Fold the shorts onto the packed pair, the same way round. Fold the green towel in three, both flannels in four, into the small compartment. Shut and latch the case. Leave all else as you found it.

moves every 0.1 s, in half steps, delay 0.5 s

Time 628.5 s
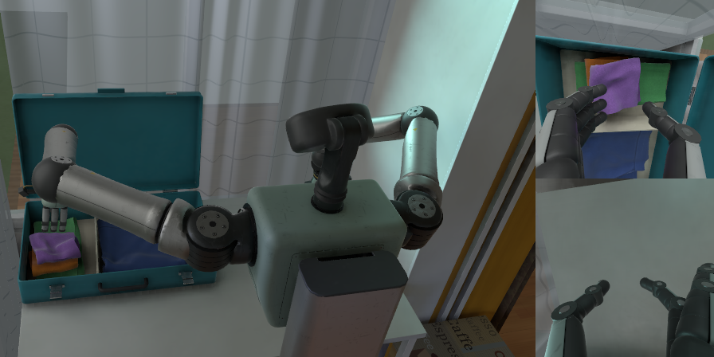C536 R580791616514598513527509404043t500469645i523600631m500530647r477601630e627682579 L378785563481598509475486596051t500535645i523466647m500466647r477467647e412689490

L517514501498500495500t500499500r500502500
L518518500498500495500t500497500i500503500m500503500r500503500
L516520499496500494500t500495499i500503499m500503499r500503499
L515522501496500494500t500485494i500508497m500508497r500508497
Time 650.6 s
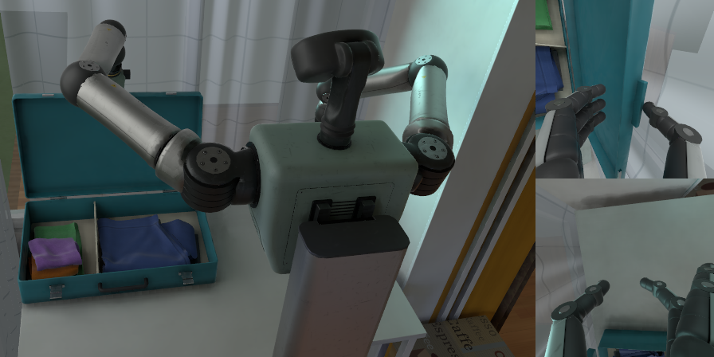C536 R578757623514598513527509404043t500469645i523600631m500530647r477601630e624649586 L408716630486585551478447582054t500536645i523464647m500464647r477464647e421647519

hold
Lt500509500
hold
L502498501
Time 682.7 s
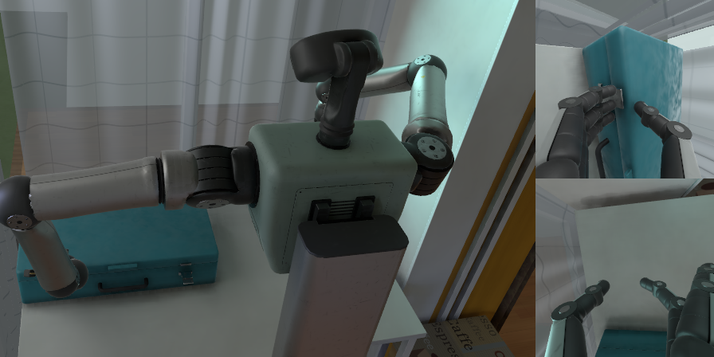C536 R578758623515598513527509404043t500469645i523600631m500530647r477601630e624649586 L395795521464567565499431572025t500523645i523480647m500480646r477479647e407675453

L558506490502500496500
L561506498502500496500
L565508507503500495500
L566510509503500495500e501534525
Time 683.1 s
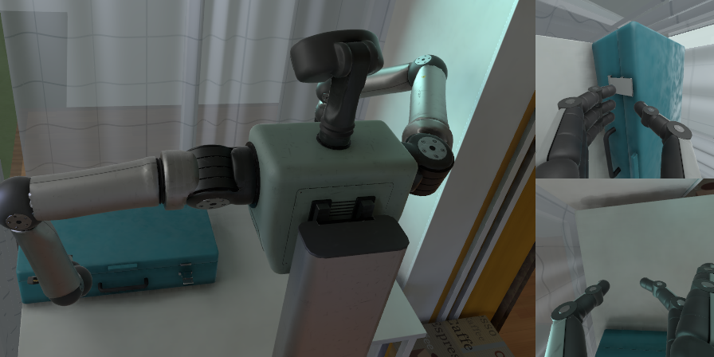C536 R578757623514598513527509404043t500469645i523600631m500530647r477601630e624649586 L400795516466568565498430571026t500523645i523479647m500479646r477479647e408674451

L572512512503500495500
L570512516503500495500
L572514512501500494500
L575514514501500494500
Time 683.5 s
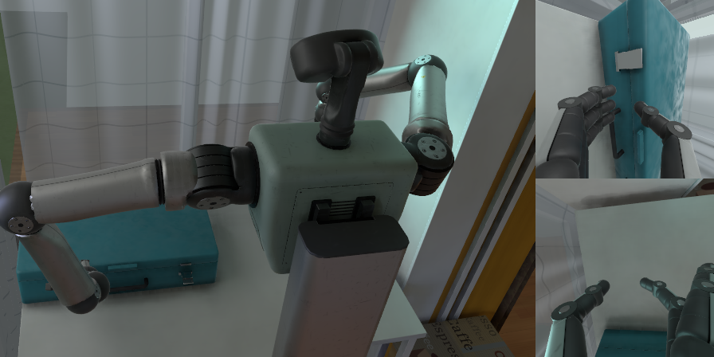C536 R578757623514598513527509404043t500469645i523600631m500530647r477601630e624649586 L412797515468568566495430571026t500523645i523479647m500479646r477479647e408678453

L573516515503500495500
L573516515503500495500
L572514517503500495500
L572514517503500495500
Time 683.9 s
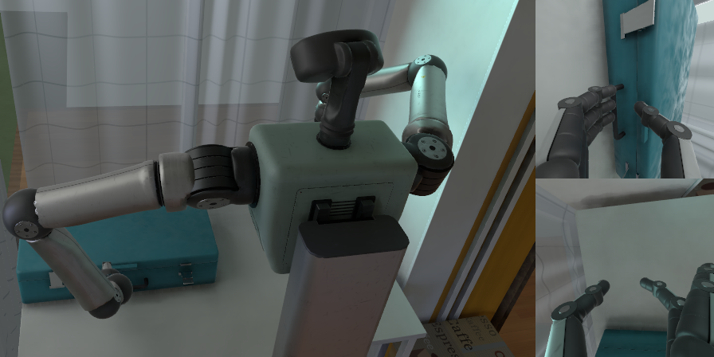C536 R578757623514598513527509404043t500469645i523600631m500530647r477601630e624649586 L427800518471569567492429570026t500523645i523479647m500479646r477479647e409686458

L567512517501500494500
L567512517501500494500e524546509
L562510518503500495500
L558508517502500496500
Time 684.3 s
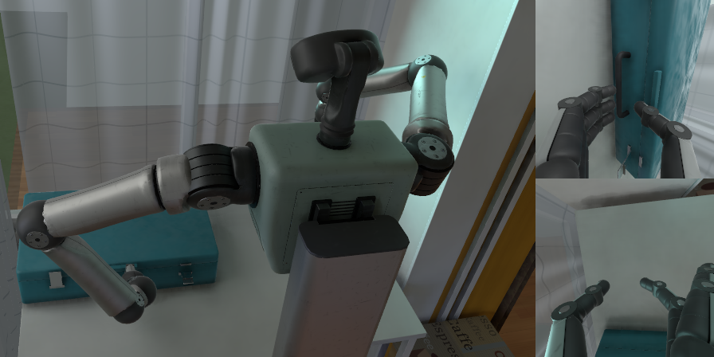C536 R578757623514598513527509404043t500469645i523600631m500530647r477601630e624649586 L443803521474569567489429569026t500523645i523479647m500479646r477479647e412697463

L554504517502500496500
L550502517502500496500
L545502517502500496500
L536500517502500496500
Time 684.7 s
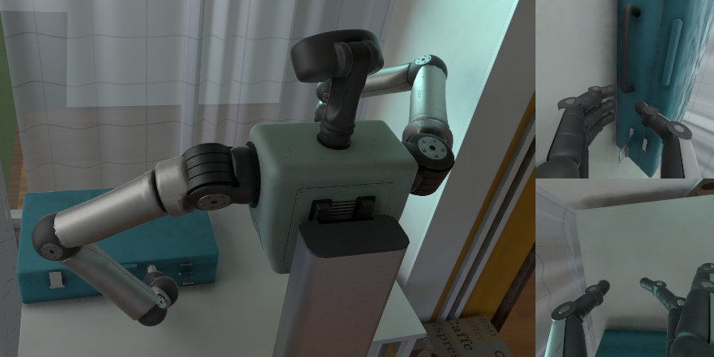C536 R578758623514598513527509404043t500469645i523600631m500530647r477601630e624649586 L457806525477570568486428568026t500523645i523479647m500479646r477479647e417708466

L531500515e514518498
L527500513501500498500e513516495
L520498509501500498500
L514498509
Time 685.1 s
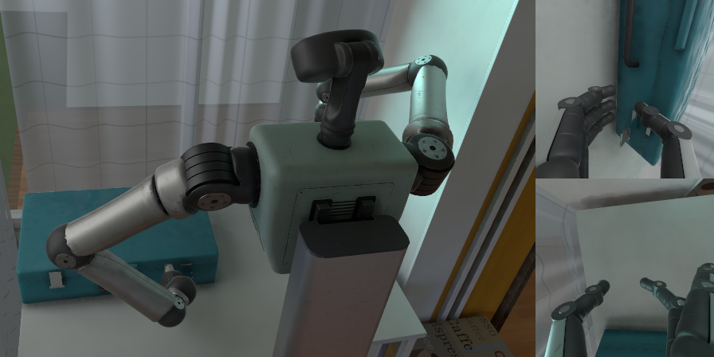C536 R578757623514598513527509404043t500469645i523600631m500530647r477601630e624649586 L468807529479569569484428567026t500523645i523479647m500479646r477479647e422717469

L509498504
hold
hold
hold
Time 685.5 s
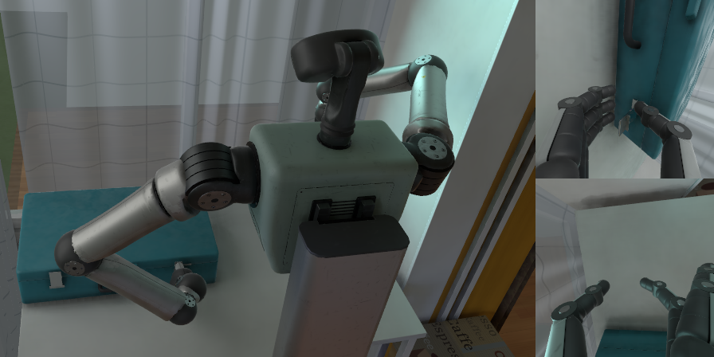C536 R578757623514598513527509404043t500469645i523600631m500530647r477601630e624649586 L475808533480569569482428567026t500523645i523479647m500479646r477479647e426721469

hold
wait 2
L501500498
hold
hold
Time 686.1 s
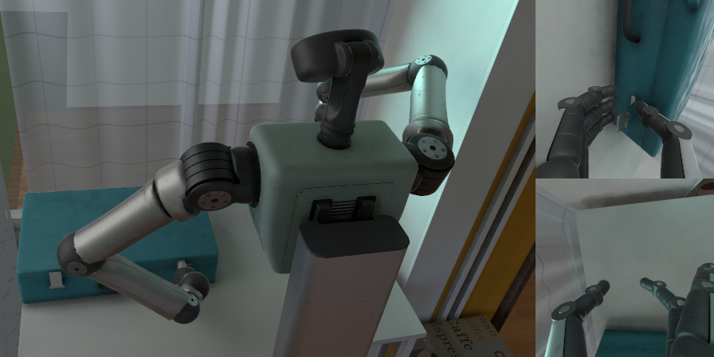C536 R578757623514598513527509404043t500469645i523600631m500530647r477601630e624649586 L476807534481569570482428567026t500523645i523479647m500479646r477479647e427722470

L501498498
hold
L500496500
L502496501
L504494502
L504492502
L503490504
L504490502
L504490502
L502490501
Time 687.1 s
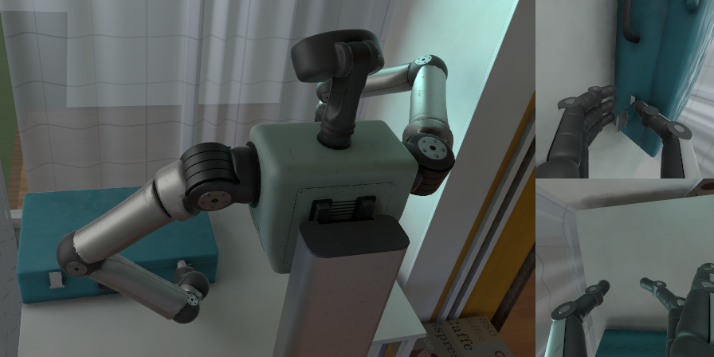C536 R578757623514598513527509404043t500469645i523600631m500530647r477601630e624649586 L476807534481569570482428567026t500523645i523479647m500479646r477479647e427722470

L500488500
L500488500
L500488500
L502486501r500500499
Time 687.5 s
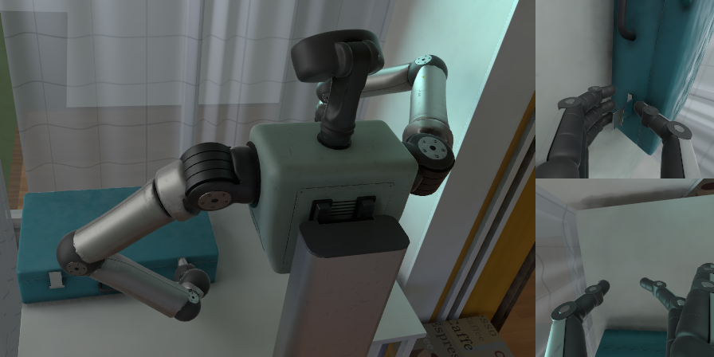C536 R578758623514598513527509404043t500469645i523600631m500530647r477601630e624649586 L476806535481569570482428567026t500523645i523479647m500479646r477479647e427722470

L502486501
L502488501
L501488503e495494491
L498488504r500501500e495494487
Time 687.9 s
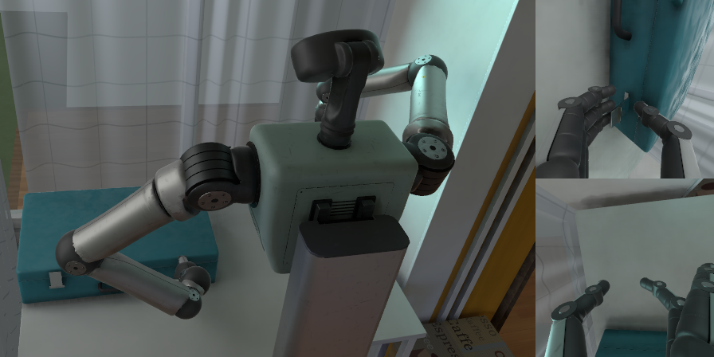C536 R578758623514598513527509404043t500469645i523600631m500530647r477601630e624649586 L476804535481569569482428567026t500523645i523479647m500479647r477479647e426721470

L499488502e496496489
L501488503
L500488504
L499490506
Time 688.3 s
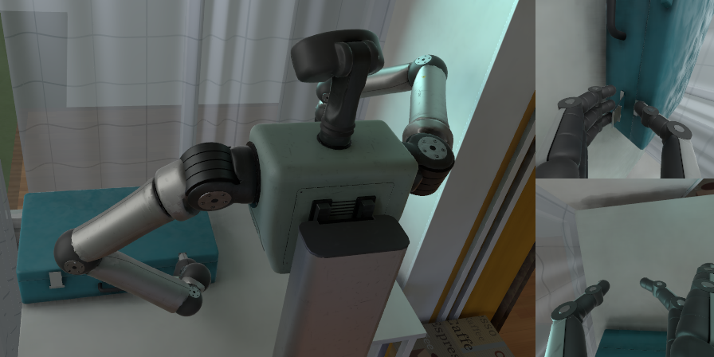C536 R578757623514598513527509404043t500469645i523600631m500530647r477601630e624649586 L476801536481569570482428567026t500523645i523479647m500479647r477478646e425721470

L499490506
L499490506r500502500
L500492504
L500492504
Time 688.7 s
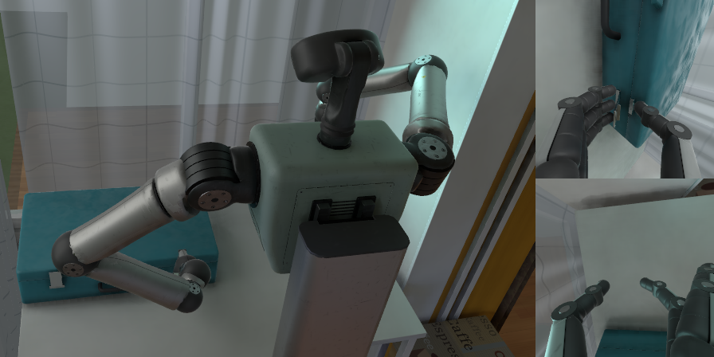C536 R578757623514598513527509404043t500469645i523600631m500530647r477601630e624649586 L476799537481569569482428567027t500523645i523479647m500479647r477478647e425720467

L499492506
L499492506
L499494506
L498496504
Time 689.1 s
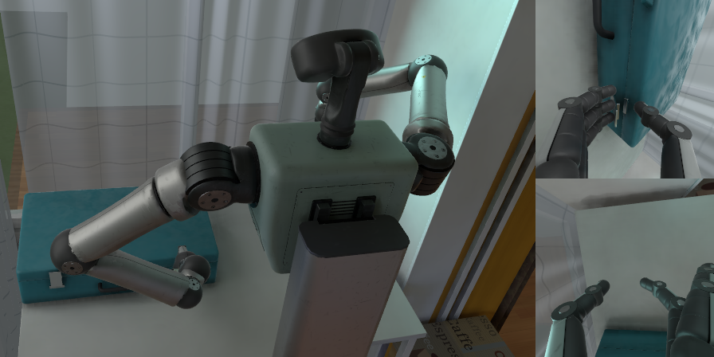C536 R578758623514598513527509404043t500469645i523600631m500530647r477601630e624649586 L476797538481569570482428567027t500523645i523479647m500479647r477478647e424719468

L498496504
L500496504
L500496504r500501499
L499496502
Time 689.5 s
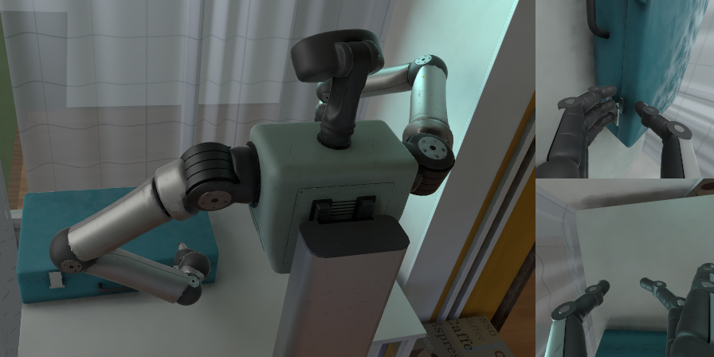C536 R578757623514598513527509404043t500469645i523600631m500530647r477601630e624649586 L475796540481569570482428567026t500523645i523479647m500479647r477479647e424718468

L499496502
hold
L502498501r500499500
L502498501r500499501
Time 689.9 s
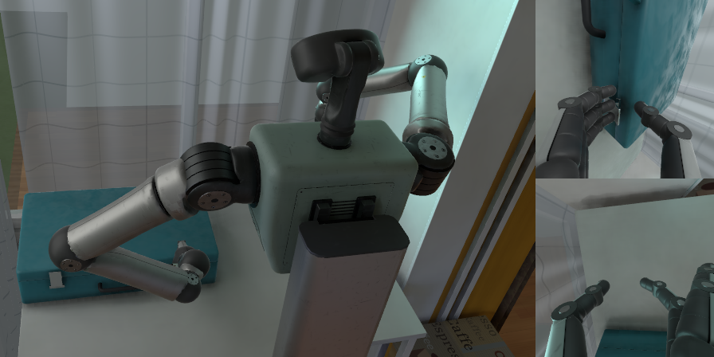C536 R578757623514598513527509404043t500469645i523600631m500530647r477601630e624649586 L475795541481569570482428567026t500523645i523479647m500479647r477479647e423718469

L502496501
L500498500
L499498502
hold
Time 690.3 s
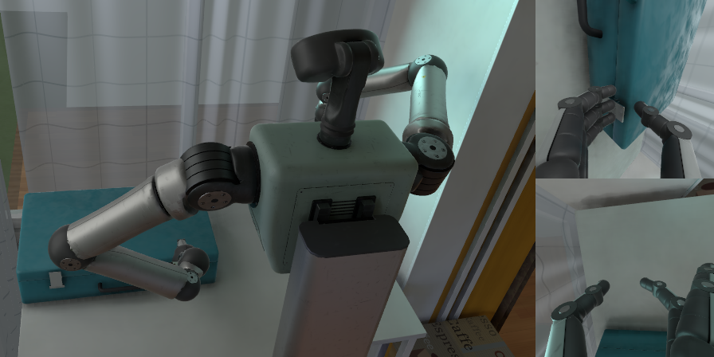C536 R578758623514598513527509404043t500469645i523600631m500530647r477601630e624649586 L475795542481569570482428567026t500523645i523479647m500479647r477480646e423718469

L502498501
L502498501
L501498503
hold
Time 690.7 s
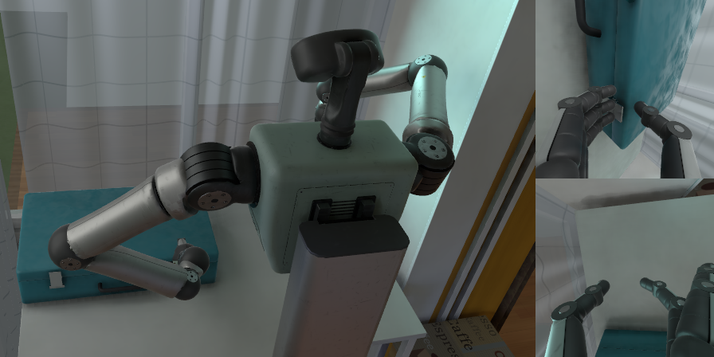C536 R578758623514598513527509404043t500469645i523600631m500530647r477601630e624649586 L474795543481569570482428567026t500523645i523479647m500479647r477479647e423717469

L500498500
L500498500
L501498503
hold
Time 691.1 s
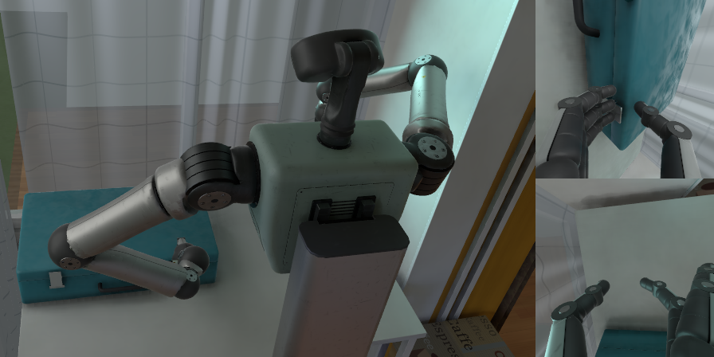C536 R578758623514598513527509404043t500469645i523600631m500530647r477601630e624649586 L474794543481569570482428567026t500523645i523479647m500479647r477479647e423717470

L500498504
Lr500501499
hold
L500498504r500502499
hold
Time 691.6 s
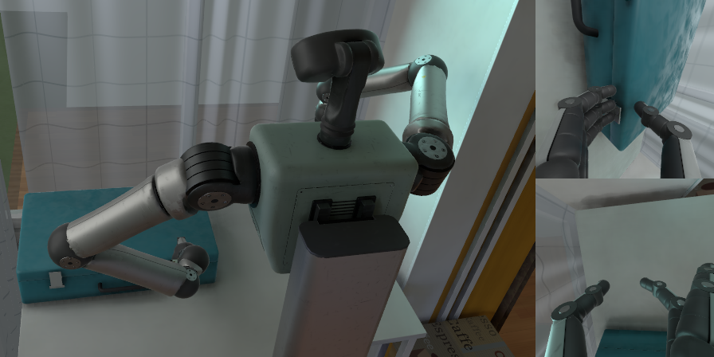C536 R578757623514598513527509404043t500469645i523600631m500530647r477601630e624649586 L474794544481569569482428567026t500523645i523479647m500479647r477478647e423717470

Lr500503500
Lm500502500
Lr500504500
L501500498
L502500492
